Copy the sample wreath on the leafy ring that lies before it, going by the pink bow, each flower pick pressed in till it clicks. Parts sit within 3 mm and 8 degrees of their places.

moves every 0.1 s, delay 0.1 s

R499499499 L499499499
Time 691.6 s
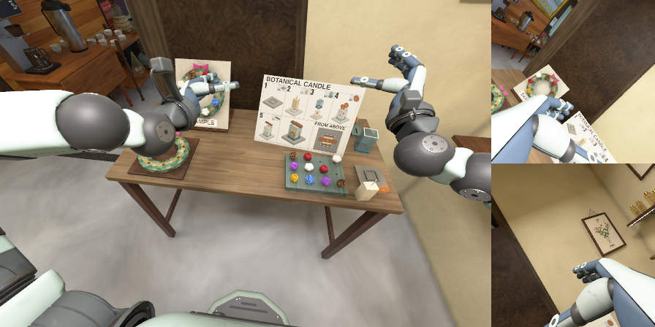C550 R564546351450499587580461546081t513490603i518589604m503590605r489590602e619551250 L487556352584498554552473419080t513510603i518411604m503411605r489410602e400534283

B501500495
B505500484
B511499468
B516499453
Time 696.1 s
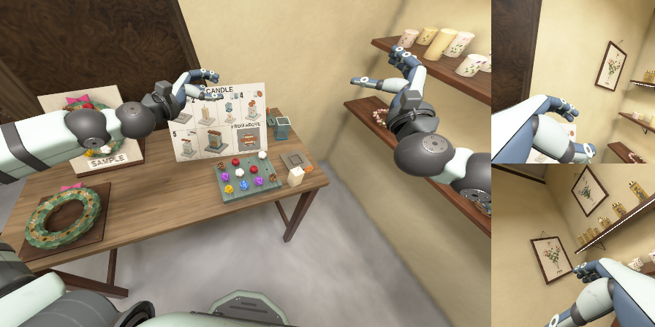C550 R564546351450499587580461546081t513490603i518589604m503590605r489590602e619551249 L481567364591528530523525406047t513490605i520431606m505430605r491466555e387556283

L496519507510509514500m500499500
L497520506510509514500
L497519505510509514500
L497520505510508514500
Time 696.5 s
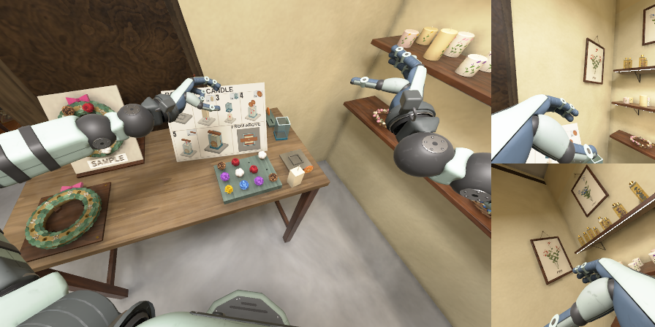C550 R564546351450499587580462546081t513490603i518589604m503590605r489590602e619551249 L479576367588542523504542409050t513492605i520430606m505429605r491466555e387558285

L498519505510508513500
L499520504510509513500
L499520504510509514500
L498520503510509514500
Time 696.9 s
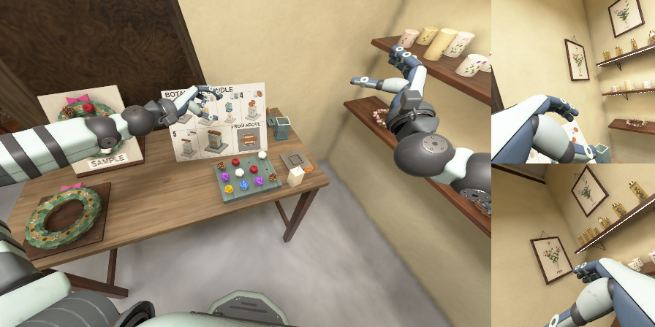C550 R564546351450499587580461546081t513490603i518589604m503590605r489590602e619551249 L478584369582554520486552416050t513492605i520430606m505429605r491466555e389559288

L499520503510509514500
L499521502510509514500
L500520502510508514500
L500520502510508513500
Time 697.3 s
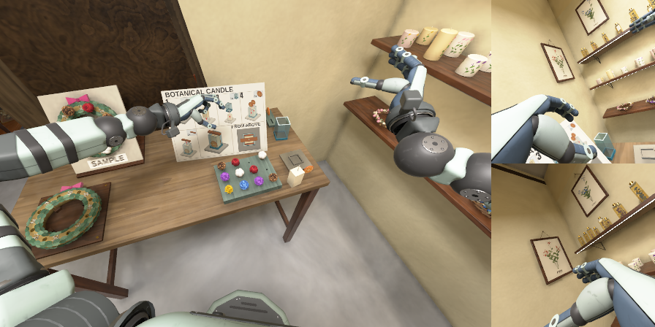C550 R564546351450499587580461546081t513490603i518589604m503590605r489590602e619551249 L477593371572567518464558428050t513492605i520430606m505429605r491466555e392558291

L500520501510509513500
L499521501510509514500
L500521501510509514500e509501509
L500521501510508514500
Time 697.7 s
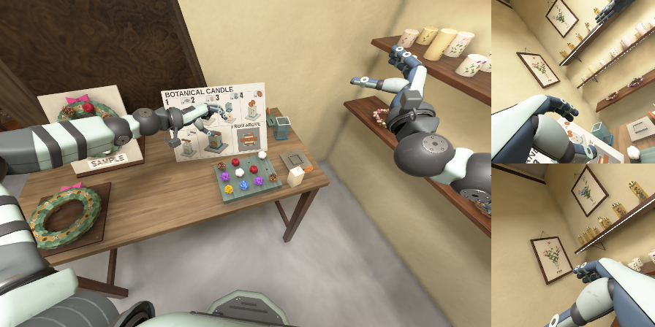C550 R564546351450499587580462546081t513490603i518589604m503590605r489590602e619551249 L477604372558579521441559444050t513492605i520430606m505429605r491466555e396557294

L500521500510508514500
L500521500510509514500
L501521499510509514500
L501521499510509514500
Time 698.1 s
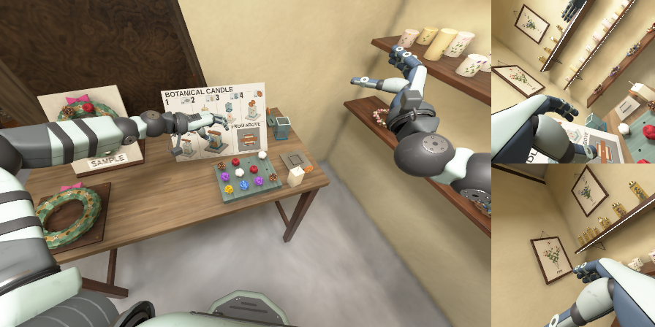C550 R564546351450499587580462546081t513490603i518589604m503590605r489590602e619551249 L476612373546585526426553459050t513492605i520430606m505429605r491466555e400557298

L500521500510508514500
L500522499510508514500
L501522499510509514500
L501522499510509514500
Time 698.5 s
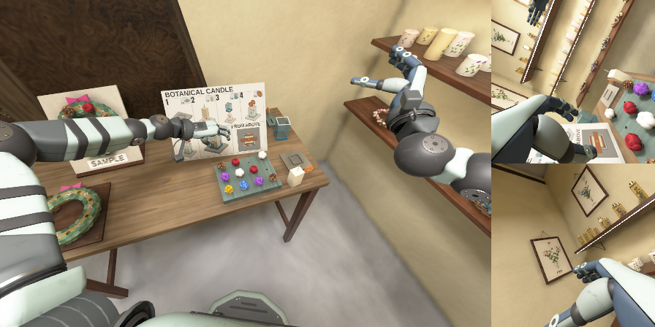C550 R564546351450499587580462546081t513490603i518589604m503590605r489590602e619551249 L476623373530589534410539479050t513492605i520430606m505429605r491466555e405555301

L501522499510509514500
L501520498510509514500
L501517498510508513500
L501514498510508513500
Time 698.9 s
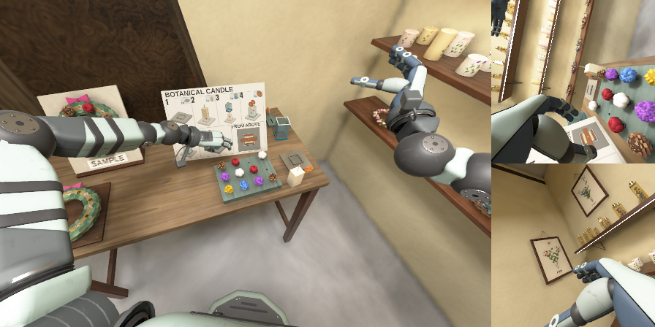C550 R564546351450499587580462546081t513490603i518589604m503590605r489590602e619551249 L476631374519588543403524494050t513492605i520430606m505429605r491466555e412554305

L500510498510509514500
L500506498509508513500
hold
L500500498501501502500
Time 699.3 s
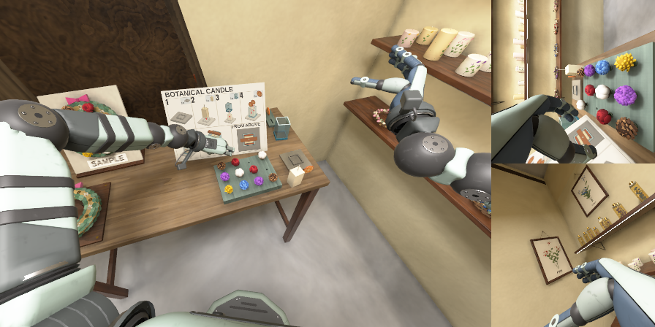C550 R564546351450499587580462546081t513490603i518589604m503590605r489590602e619551249 L476637373507583555401502510050t513492605i520430606m505429605r491466555e418551307

hold
hold
hold
hold
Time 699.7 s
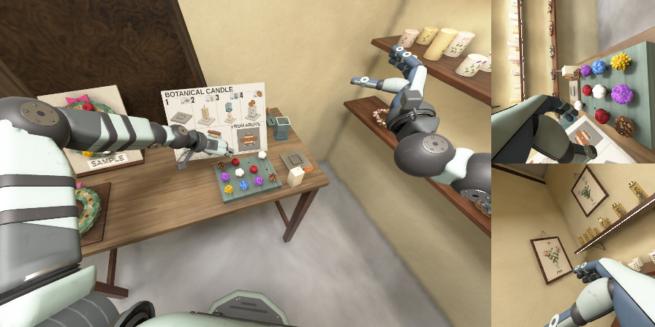C550 R564546351450499587580462546081t513490603i518589604m503590605r489590602e619551249 L476637373506583555401500511050t513492605i520430606m505429605r491466555e418550307

hold
L500498498
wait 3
L498505500
L496512501
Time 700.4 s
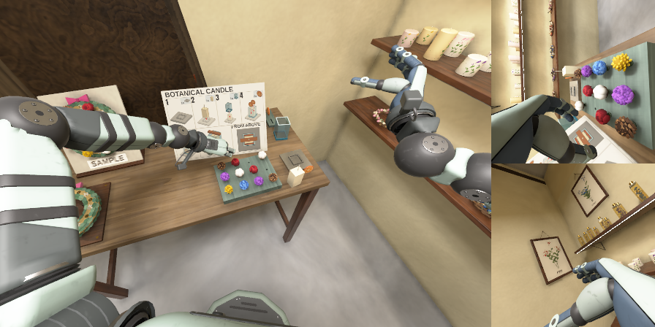C550 R564546351450499587580462546081t513490603i518589604m503590605r489590602e619551249 L476637373506583555401500511050t513492605i520430606m505429605r491466555e418550307

L494520503
L493524504
L494521503501500500500e499520506
L496514502
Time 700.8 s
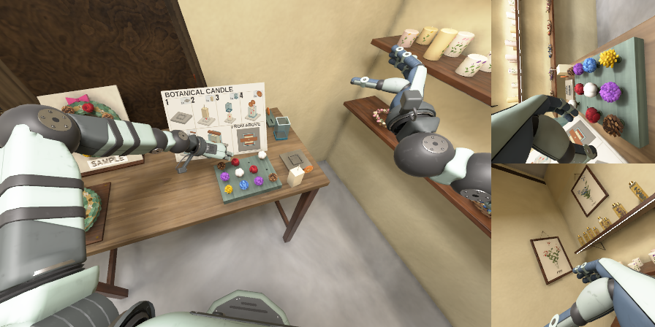C550 R564546351450499587580462546081t513490603i518589604m503590605r489590602e619551249 L474645375506583555401500511050t513492605i520430606m505429605r491466555e419555309

L497507500
hold
hold
hold
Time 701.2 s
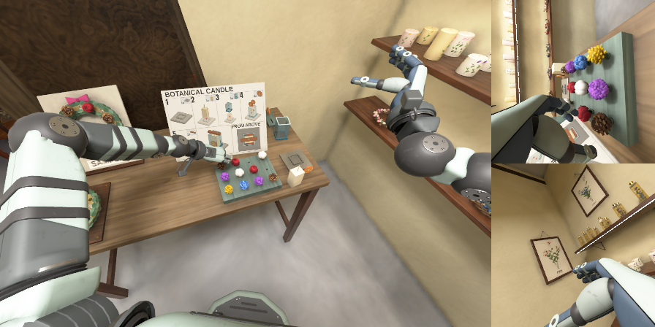C550 R564546351450499587580461546081t513490603i518589604m503590605r489590602e619551249 L473648375506583556401500511050t513492605i520430606m505429605r491466555e418559310

L500507499t500499500i500501500m500502500
L500514499t500496500i500505500m500505500
L500518499m500505500
L500517500t500496500i500505500m500505500
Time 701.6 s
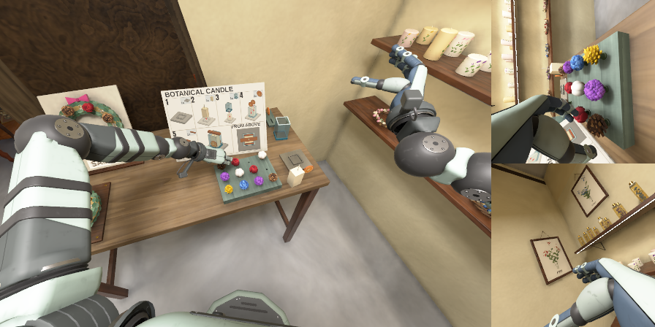C550 R564546351450499587580462546081t513490603i518589604m503590605r489590602e619551249 L473651375506583556401500511049t513492605i520430606m505430605r491466555e419561311

L500514499t500496500i500505500m500505500
L500509499t500496500i500506500m500505500
L500504499t500496500i500506500m500505500
Lt500495500i500506500m500505500
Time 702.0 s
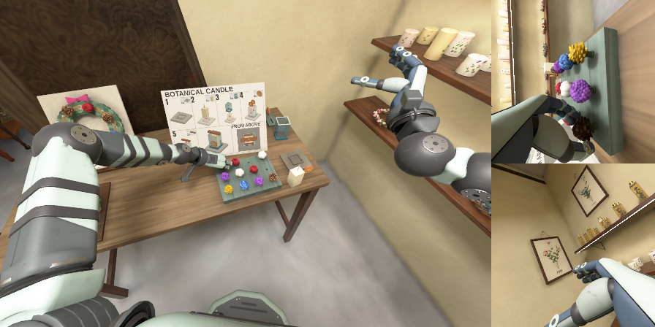C550 R564546351450499587580462546081t513490603i518589604m503590605r489590602e619551249 L473658375506583556401500511036t513486605i520438606m505438605r491466555e420565312

Lt500498500i500501500m500505500
Li500502500m500501500
Lt500491499i499505499m500503499
Lt501485497i499508498m500505498r500500497
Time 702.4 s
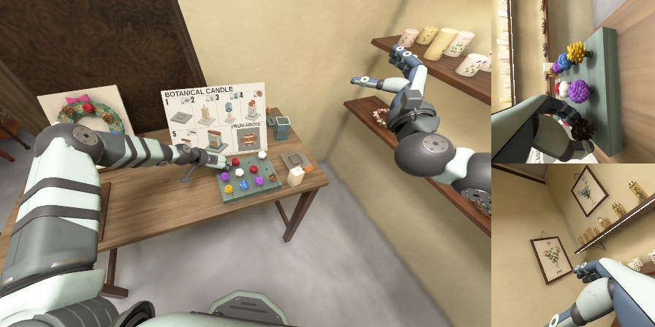C550 R564546351450499587580462546081t513490603i518589604m503590605r489590602e619551249 L473658375506583556401500511032t513485605i520441606m505441606r491466555e420566312

L499498499t501481495i499510497m500508497
L499492499
L499484498t502481495i499511497m499509497r500500498
L496475497500499500500r500500498
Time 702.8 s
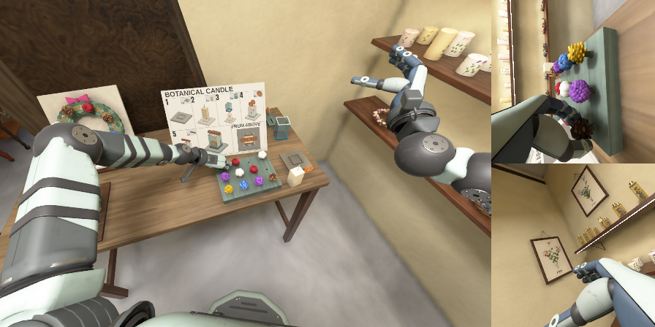C550 R564546351450499587580462546081t513490603i518589604m503590605r489590602e619551249 L473657375506583556401500511029t512483604i520442605m506441605r491466552e420565312

L489469496500497500500r500500498
L473471493500494500500
L457476489500490500500m500509497r500499498e469481478
L447484487499488500500e464487474
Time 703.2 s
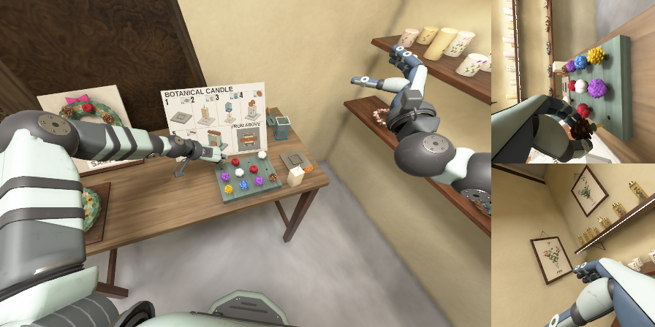C550 R564546351450499587580462546081t513490603i518589604m503590605r489590602e619551249 L468646374504583556400500507029t513483604i520442605m505442605r491466550e415556307

L445488487500487500500
L445492487500487500500r500499498
L446493487500488500500
L446494487500488500500
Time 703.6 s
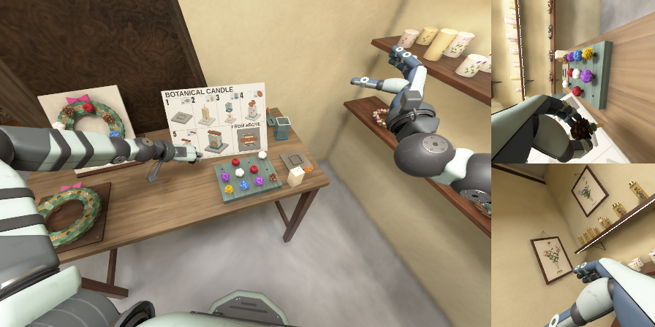C550 R564546351450499587580461546081t513490603i518589604m503590605r489590602e619551249 L445641369493583556401500488029t513483604i520442605m505442605r491465548e400551295

L446494487500488500500
L445495486500487500500e475503468
L445496486500487500500
L445497486500488500500
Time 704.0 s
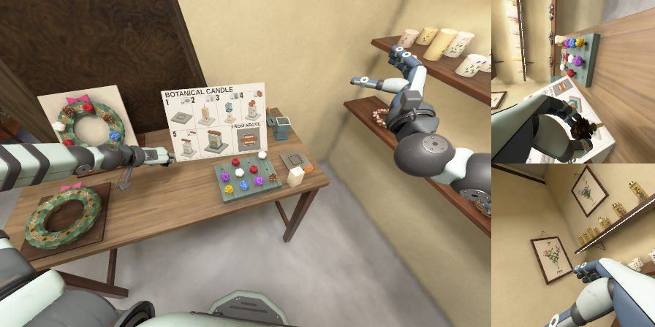C550 R564546351450499586580461546081t513490603i518589604m503590605r489590602e619551249 L422638364484583554404500471029t513483604i520442605m505442605r491464547e389551282

L445496487500488500500
L445497487500488500500
L445498487500487501500e496495486
L446498487499487501500e503488496
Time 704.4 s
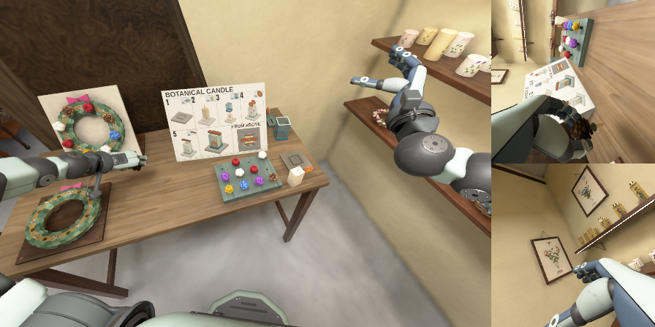C550 R564546351450499586580461546081t513490603i518589604m503590605r489590602e619551250 L398637359475583550411501455029t513483604i520442605m505442605r491464547e382552270

L446497488500488500500e507487503
L446498488500488500500e507491506
L445499487500488500500e505497508
L445499487500487500500e502502508
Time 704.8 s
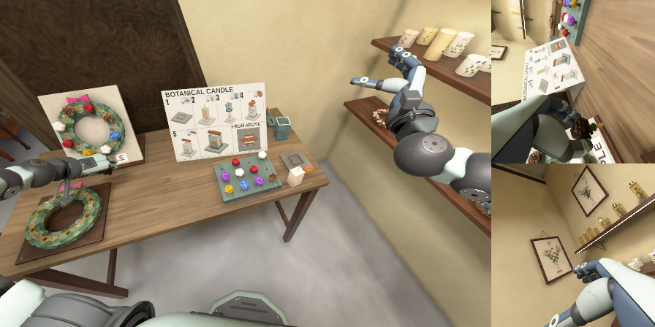C550 R564546351450499587580461546081t513490603i518589604m503590605r489590602e619551250 L378637354467583545419500441029t513483604i520442605m505442605r491464547e384548270

L445500486500487500500e497508501
L445501487500487501500e492515497
L445503487500487501500e492519499
L446505487500487500500e491523499
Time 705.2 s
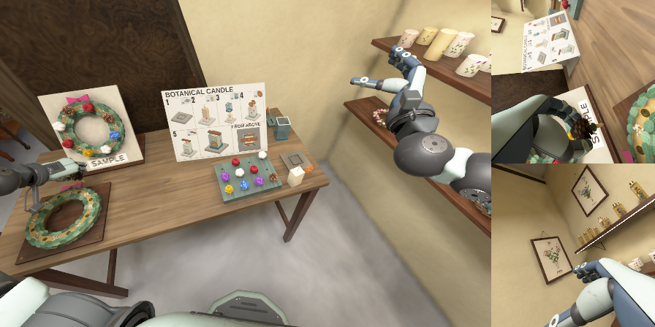C550 R564546351450499587580461546081t513490603i518589604m503590605r489590602e619551250 L351637348459583537433500426028t513483604i520442605m505442605r491464547e383550270

L449508488501488500500
L458512490501489500500
L469515492500492501500
L482515495500495501500
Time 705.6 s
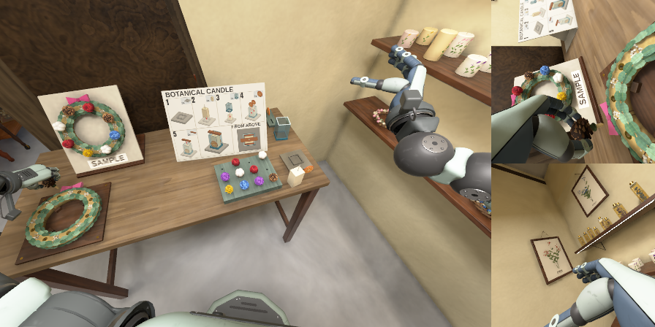C550 R564546351450499587580461546081t513490603i518589604m503590605r489590602e619551250 L330641343453583530447500415029t513483604i520442605m505442605r491464547e379562269

L494513497
L500507498
hold
L501498499
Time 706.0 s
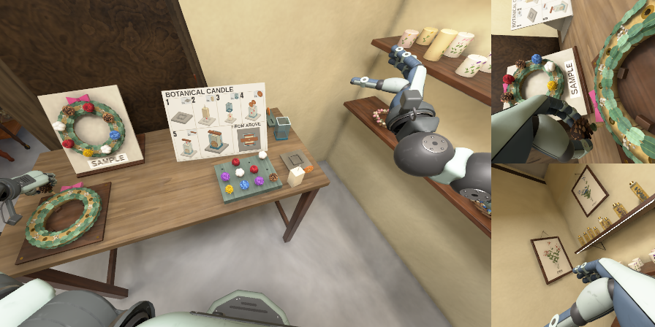C550 R565546351450499587580461546081t513490603i518589604m503590605r489590602e619551250 L325646342451583527451500413029t513483604i520442605m505442605r491464547e377569268

hold
L501499499
L503503497
L504507496
L503509497
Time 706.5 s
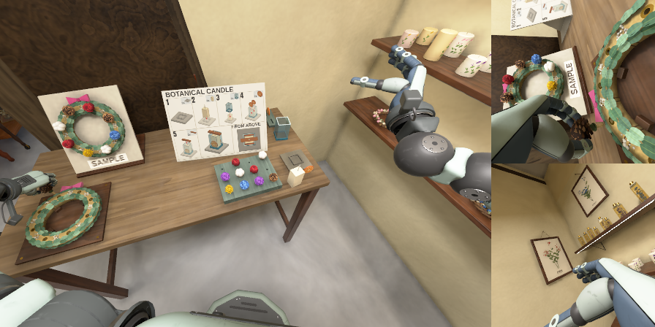C550 R565546351450499587580461546081t513490603i518589604m503590605r489590602e619551250 L325647342451583528451500413029t513483604i520442605m505442605r491464547e377569268

L502509498
L501508498
L501506499
L501503499
